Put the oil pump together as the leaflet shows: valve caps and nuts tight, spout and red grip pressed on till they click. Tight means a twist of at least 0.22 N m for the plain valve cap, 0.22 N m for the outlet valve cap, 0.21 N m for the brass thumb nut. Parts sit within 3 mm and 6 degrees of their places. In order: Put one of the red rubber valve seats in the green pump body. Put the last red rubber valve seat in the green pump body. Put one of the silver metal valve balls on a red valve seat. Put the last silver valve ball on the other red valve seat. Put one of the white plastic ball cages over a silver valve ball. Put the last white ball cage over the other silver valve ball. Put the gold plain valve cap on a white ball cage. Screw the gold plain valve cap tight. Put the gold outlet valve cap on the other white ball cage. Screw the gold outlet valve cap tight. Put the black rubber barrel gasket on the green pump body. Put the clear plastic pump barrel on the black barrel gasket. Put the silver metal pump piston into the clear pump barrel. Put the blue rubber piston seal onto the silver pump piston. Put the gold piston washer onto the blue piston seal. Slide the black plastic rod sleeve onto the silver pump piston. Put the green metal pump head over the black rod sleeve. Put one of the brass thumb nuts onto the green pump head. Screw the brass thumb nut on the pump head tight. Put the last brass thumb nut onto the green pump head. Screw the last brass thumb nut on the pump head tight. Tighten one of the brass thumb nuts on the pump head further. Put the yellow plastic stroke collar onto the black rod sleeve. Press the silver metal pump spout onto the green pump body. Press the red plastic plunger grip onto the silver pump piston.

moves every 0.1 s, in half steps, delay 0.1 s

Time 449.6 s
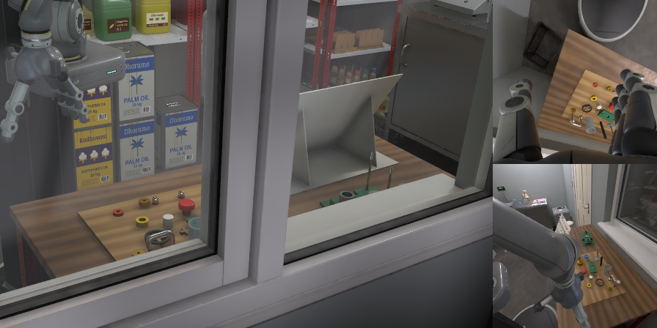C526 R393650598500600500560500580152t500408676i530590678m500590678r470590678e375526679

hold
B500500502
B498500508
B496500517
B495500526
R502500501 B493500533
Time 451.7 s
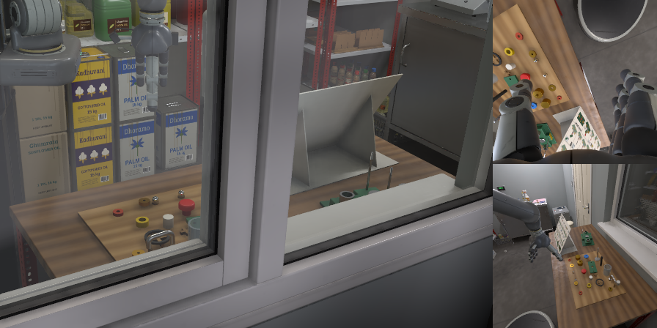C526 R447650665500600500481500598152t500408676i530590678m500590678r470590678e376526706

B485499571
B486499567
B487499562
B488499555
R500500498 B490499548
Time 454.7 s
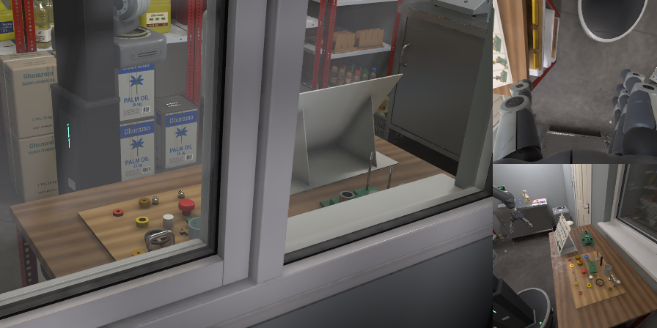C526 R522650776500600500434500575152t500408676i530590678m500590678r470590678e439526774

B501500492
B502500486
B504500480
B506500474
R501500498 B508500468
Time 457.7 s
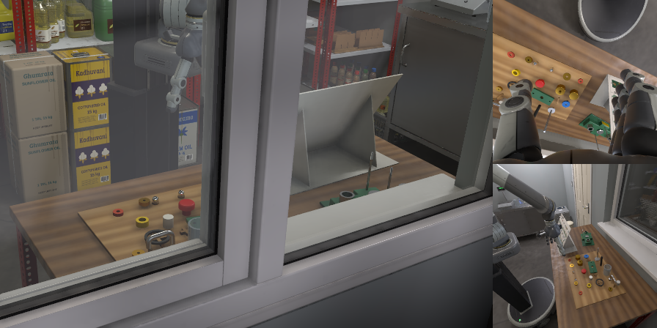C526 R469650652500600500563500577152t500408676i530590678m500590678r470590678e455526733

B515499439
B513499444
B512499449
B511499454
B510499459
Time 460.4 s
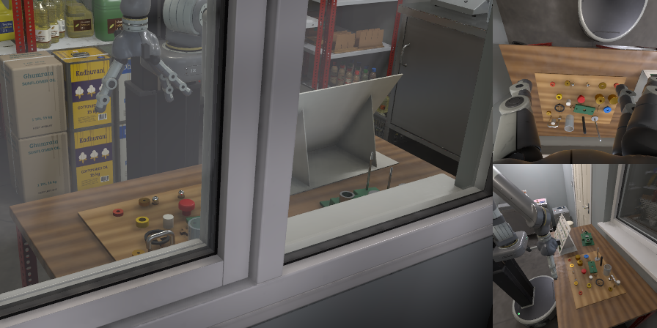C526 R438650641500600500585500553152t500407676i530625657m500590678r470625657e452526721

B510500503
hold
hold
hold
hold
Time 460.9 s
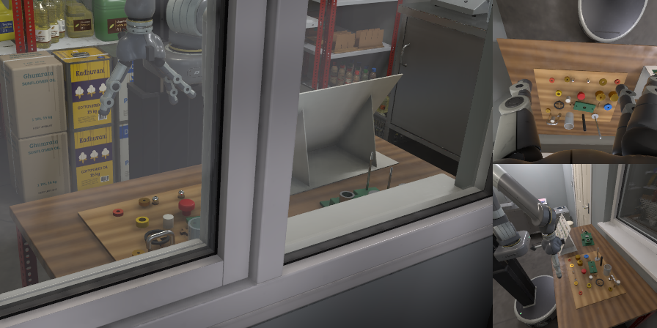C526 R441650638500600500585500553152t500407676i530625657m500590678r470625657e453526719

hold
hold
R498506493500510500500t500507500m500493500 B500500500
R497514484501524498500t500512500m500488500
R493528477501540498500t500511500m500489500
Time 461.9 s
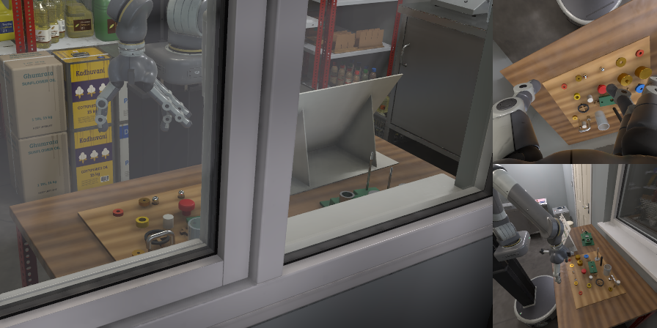C526 R439662628503600500600497503122t500425676i530625657m500569678r470625657e449532705

R488554460498562499500t500507500m500488500
R490556461497564497500t500508499m500488500
R489556463497564497500t500508499m500488499
R489554463496562499500t500509500m500488495
R489552463496562499500t500509500m500488489
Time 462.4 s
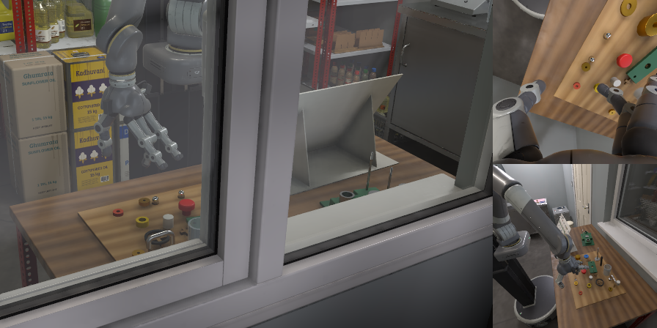C526 R435679616505600498579494439090t500436676i530625657m500549677r470625657e447544687

R490552461494562498500t500510500m500486483
R489552463494560500500t500510500m500489487
R490552465496558501500t500510500m500490493
R494544468496550499500t500512493m500497498
R494536475496542499500t500512489m500496500
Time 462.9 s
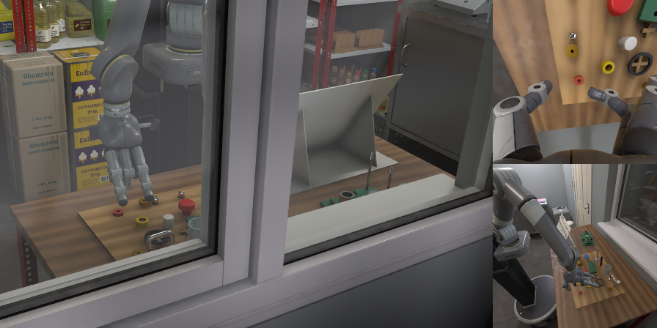C526 R433694606503600493534492406059t500449676i530625657m500531660r470625657e451554675

R494524481496532501500t500512485m500498500
R496516486497520501500t500512487
R500508494498510499500t500509492
R500504500t500504500m500497499
Ri500497502m500488495r500497502
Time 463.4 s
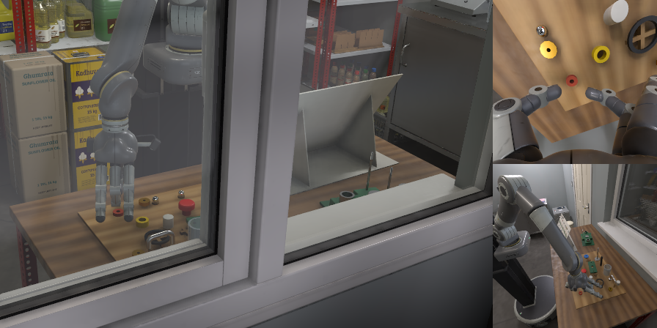C526 R432699602502600490512490401038t500467658i530625657m500528660r470625657e452557672

Rt500497501i500500499m500501500r500500499
Rt500500498i500501499m500503501r500501499
R500502500t500503497
R500512500
R502524501
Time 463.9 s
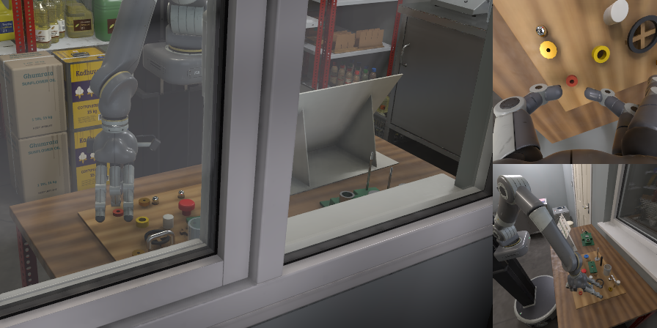C526 R432700602502599490512490401036t500468658i530625656m500527660r470625656e452558671

R501528503
R501528503
R500524500
R500518500
R500510500
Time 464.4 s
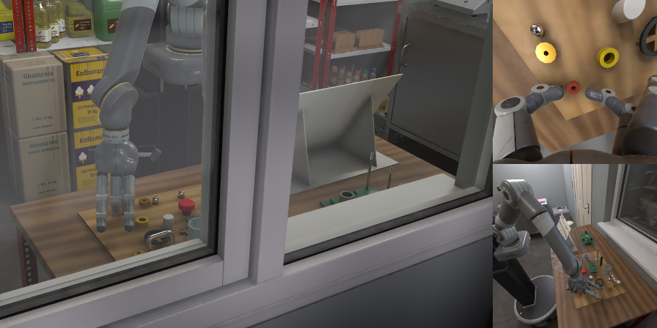C526 R432707602502599490512490401035t500470658i530625657m500528660r470625657e451562668

hold
hold
Rt500505500m500496500
Rt500506500m500495500
hold
Rt500504500m500495500
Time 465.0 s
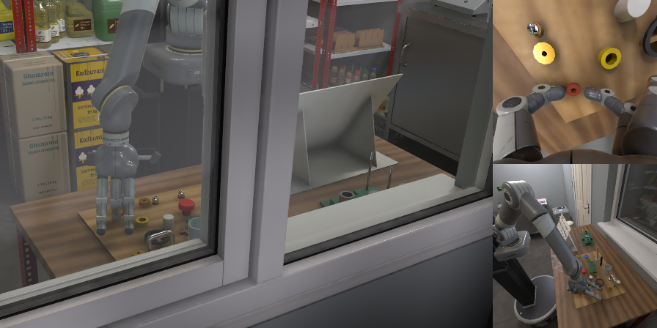C526 R432708602502599490512490401027t500473658i530625657m500524660r470625657e451562668

Rm500495500
Rt500502500m500495500
Rt500503500m500495500
Rt500504500m500495500
Rt500504500m500499500
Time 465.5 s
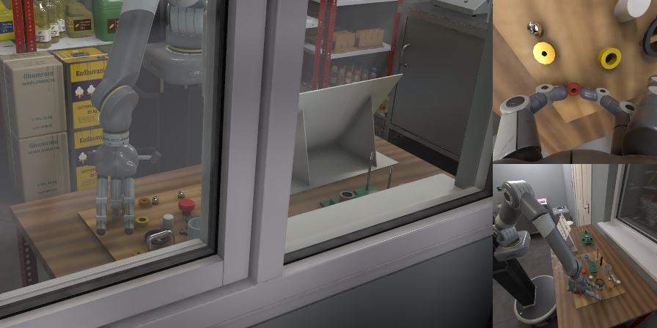C526 R432708602502599490512490401018t500477658i530625657m500518660r470625657e451562668

Rt500500499i500499501m500498499r500499501
Rt500502498i500494505m500495497r500494505
Ri500493506r500493506
Rt500503499i500493506m500494498r500493506
R499492502i500492506r500492506
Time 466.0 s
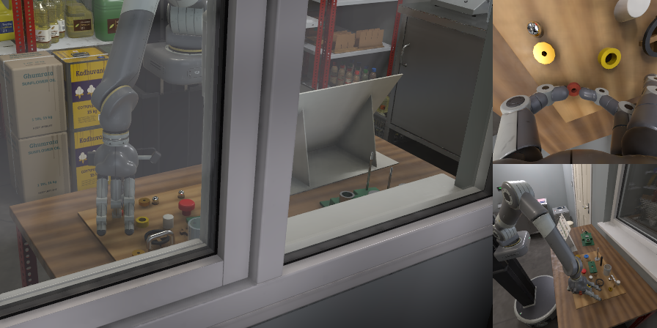C526 R432708602502599490512490401017t500477658i530619662m500517660r470619662e451562668

R499482502i500492506r500492506
R502478501t500503498i500492506r500492506
R504476501i500492505r500492505
R516468501500498500500
R530462504500496500500
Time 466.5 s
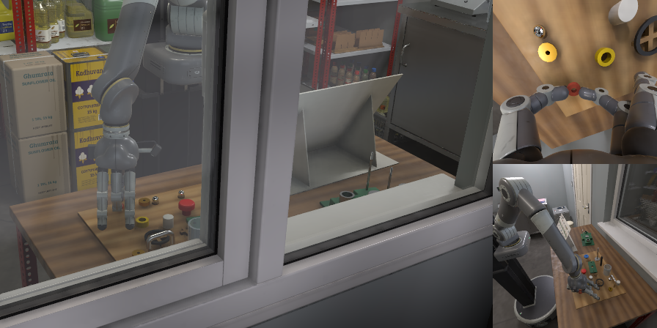C526 R433702602502599490512490401016t500477658i530608670m500517661r470608670e452559670

R554458509500492500500i500496502r500496502
R572460513502490501500i500495503r500495503
R586456513502490501500
R594454516500488500500
R592454515500488500500
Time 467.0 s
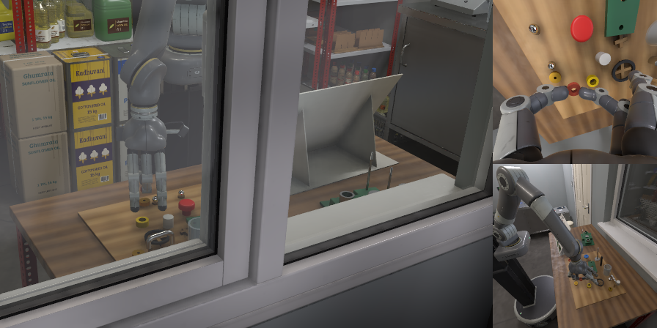C526 R451691605502599490521490403016t500477658i530602673m500517661r470602673e461550677

R587456516502488501500
R586458513502488501500
R584458513500488500500
R584458515501488498500
R584458515503490499500
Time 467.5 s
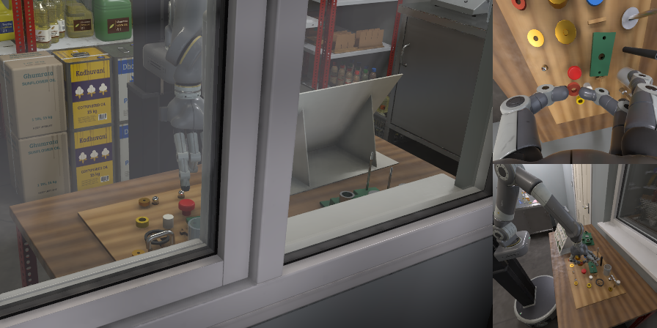C526 R477677611503599490533489406016t500477658i530601674m500517661r470601674e473541689

R578462511502490501500
R572470511500490500500
R570478512501490498500
R572486513501490498500
R574492512500490500500
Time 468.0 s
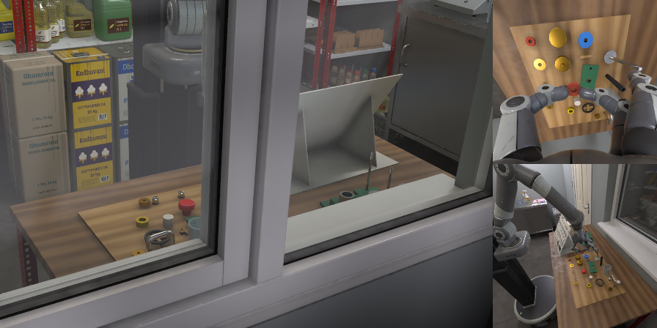C526 R495670614504599491541490409016t500477658i530601674m500517661r470601674e479538695

R574496512500490500500
R578496513500490500500
R584496513500488500500
R596496517501486498500
R603496519501486498500
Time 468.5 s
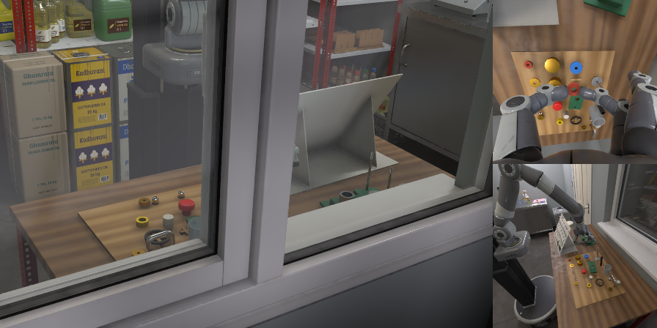C526 R518669618505599491550490414016t500477658i530601674m500517661r470601674e486539696

R600494516500488500500
R596494515500488500500
R594494516500488500500
R594494516500488500500
R597494517499486497500
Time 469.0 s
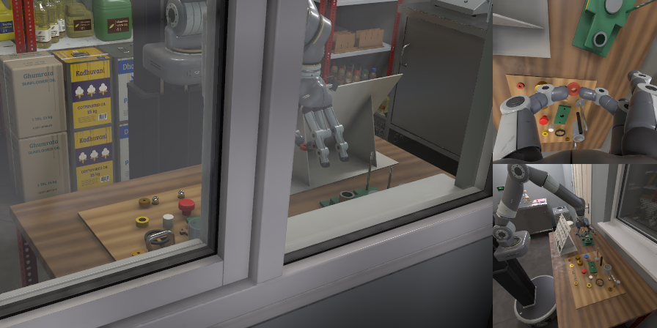C526 R548667623506600492561490421016t500477658i530601674m500517661r470601674e498543697

R602494517499486497500
R602494517500486500500t500503499i500499500m500494496r500499500
R599496518500486500500
R594496516500488500500
R592494515501488498500
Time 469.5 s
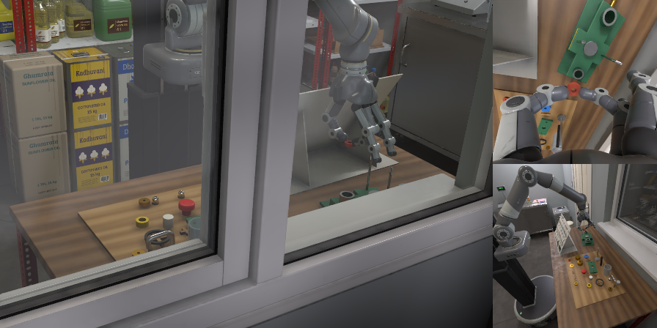C526 R575666628507600493571491430016t500477658i530600674m500517660r470600674e510550696

R590494515499488497500
R588496514499488497500
R576496512498488499500
R564496510500490500500
R556498508501492498500
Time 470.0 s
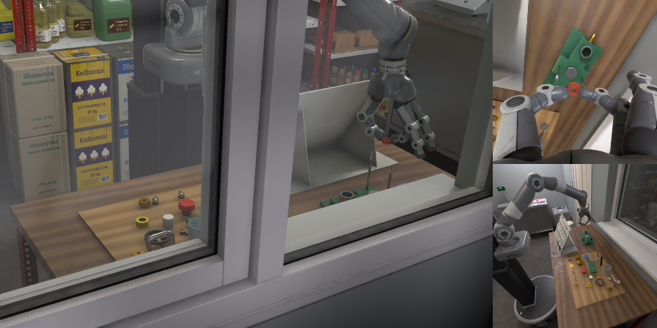C526 R597664632508600494578490438016t500477658i530600674m500517660r470600674e521559695

R552504509499494497500
R546514509498494499500
R542524507500494500500
R532526504
R523520501501498498500
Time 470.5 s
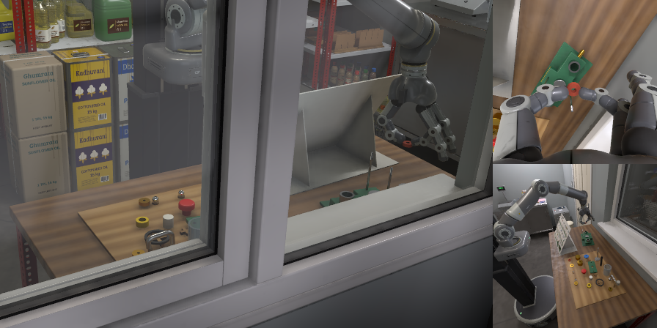C526 R609669634508600495581490442016t500477658i530600674m500517660r470600674e529569694

R512508502499498497500
hold
hold
R498500499
R498504499
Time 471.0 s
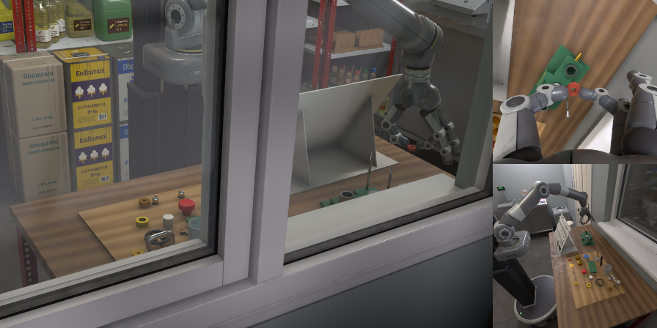C526 R611670634509599494581489443016t500477658i530600674m500517660r470600674e529570694

R500516500
R503534499
R503556497
R504570495
R501570496500498500500
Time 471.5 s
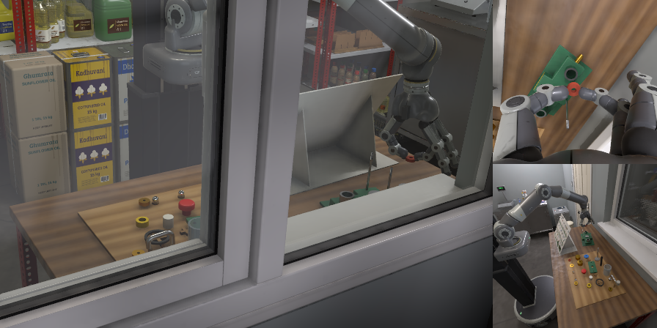C526 R611682634509599494581490443016t500477658i530600674m500517660r470600674e532575692

R501560498
R501544498500500500500
R500530500
R500516500
hold
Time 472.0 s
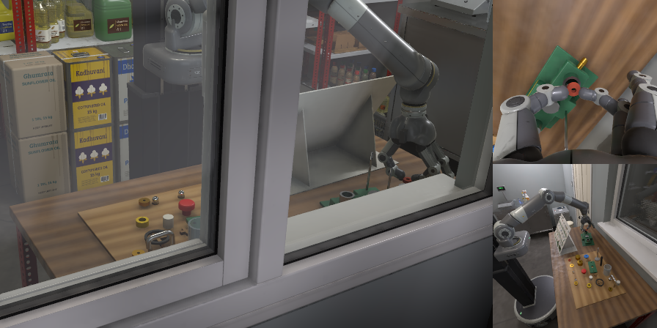C526 R612693633508600495582490443016t500477658i530600674m500517660r470600674e534581690

hold
hold
hold
R498510499
R496520499
R496520499
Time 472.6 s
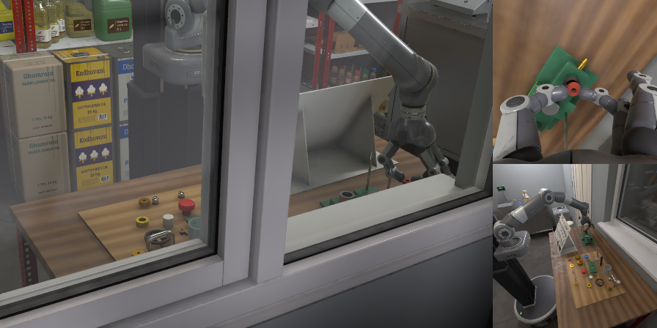C526 R611694633508600495582490443016t500477658i530600674m500517660r470600674e534582690

R498512499
R499506502
hold
R500504500
Rm500495499
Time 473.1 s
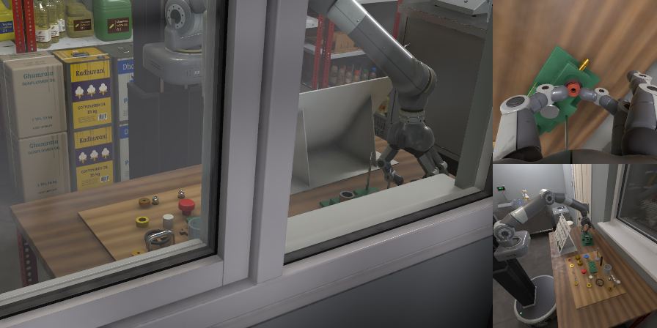C526 R611696633509599494582490443016t500477658i530600674m500517659r470600674e534583690

R498504499
hold
R497504501
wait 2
R500504500
hold
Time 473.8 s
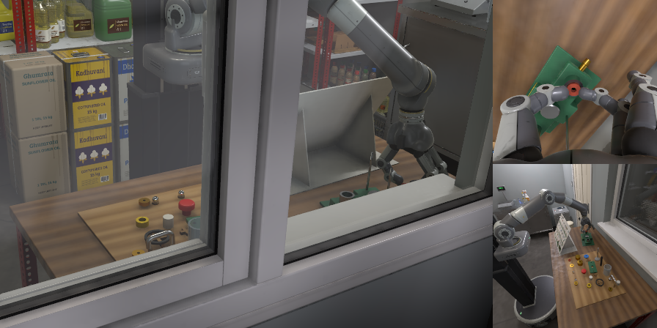C526 R611696633508599495582490443016t500477658i530600674m500517660r470600674e534583690

hold
Rt500501500m500497499
Rt500500501m500499500
Rt500498500m500502500
R501502498t500497500m500503500
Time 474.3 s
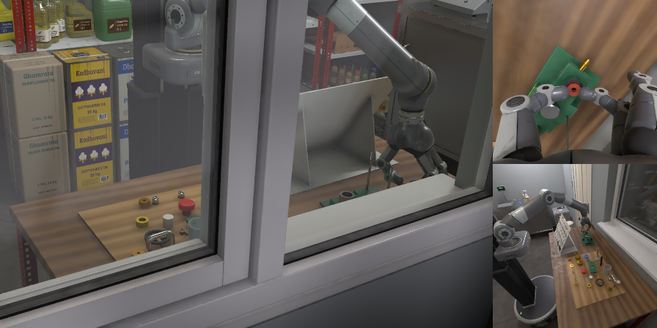C526 R611696633508600495582490443016t500477658i530600674m500517660r470600674e534583690

R501492498t500495500m500505500
R500482500t500491501i500507496m500509500r500507496
R500474500t500494500i500515491r500515491
R500476500t500497500i500516490r500516490
R500486500i500515490r500515490
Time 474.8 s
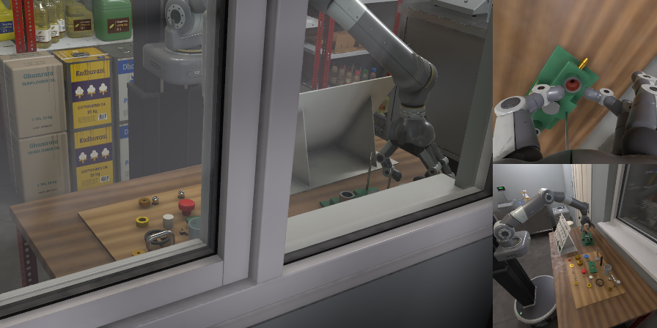C526 R611692633509599495582490443032t500470658i530609668m500526660r470609668e534581690

Ri500511491r500511491
Ri500508494r500508494
hold
R498496499i500505496m500501500r500505496
R496482499500502500500
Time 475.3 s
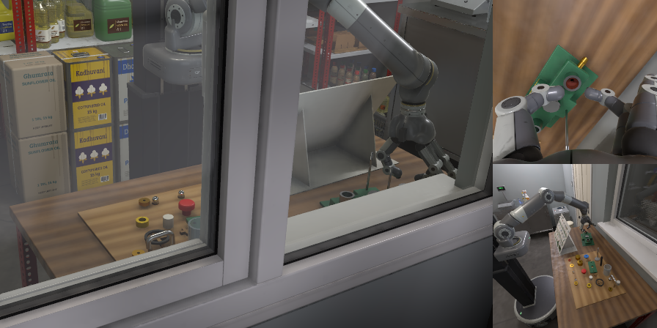C526 R611691633508599495582490443034t500470658i530622659m500527660r470622659e533580690

R494464500
R489446503500506500500i500501499r500501499
R482430503500508500500
R475420505500512500500
R467416504500516500500
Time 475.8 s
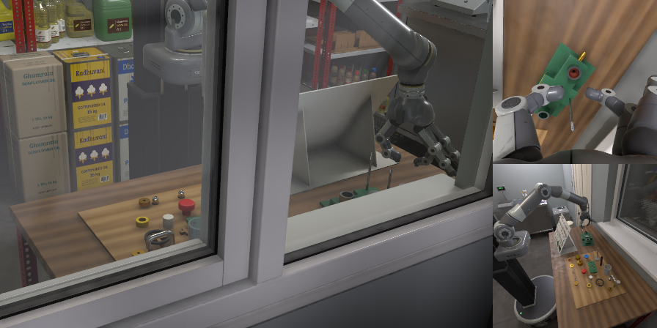C526 R608678634509599494579489439034t500470658i530625657m500528660r470625657e530572693

R454422506501522503500
R441432508501528503500
R427442512502536501500
R414446512502542501500
R412450511501542503500
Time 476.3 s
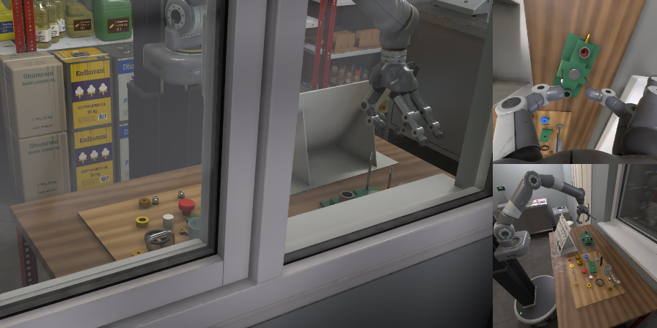C526 R592659636507599492559489420034t500470658i530625657m500528660r470625657e520554700

R417452511501540503500
R420456512501540503500
R420456512501538503500
R423458511501536503500
R430460509501534503500
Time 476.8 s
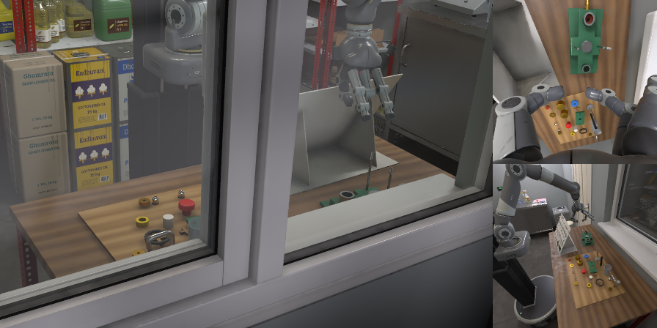C526 R567644639503599490522489403034t500470658i530625657m500528660r470625657e504537713

R439466507501530503500
R447474508502526501500
R452480505502524501500
R452482505499524502500
R449486507499524502500
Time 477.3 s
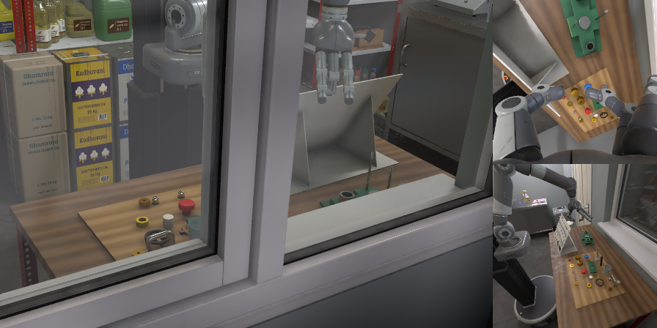C526 R552637640500599490496490401034t500470658i530625657m500528660r470625657e495531719

R449488507501524503500
R446492505502526501500
R442496509500528500500
R436498510499530502500
R430500509501534503500
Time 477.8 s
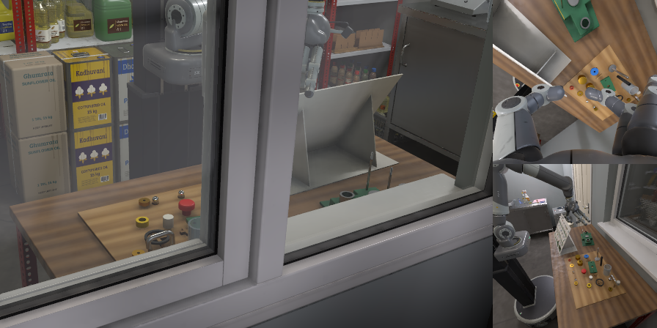C526 R536635642498599490470490405034t500470658i530625657m500528660r470625657e487527725

R426502507502536501500
R424504509500536500500
R420514512499538502500
R423528511501538503500
R432546507502532501500
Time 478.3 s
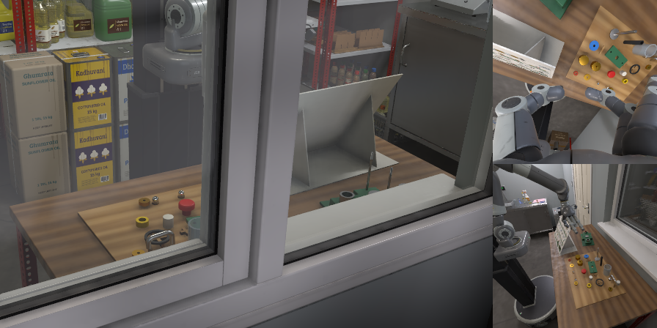C526 R515639645494599492439490422034t500470658i530625657m500528660r470625657e479525729

R443558507500528500500
R449562507499524502500
R458562507500520500500
R463562505500518500500
R467564504500516500500
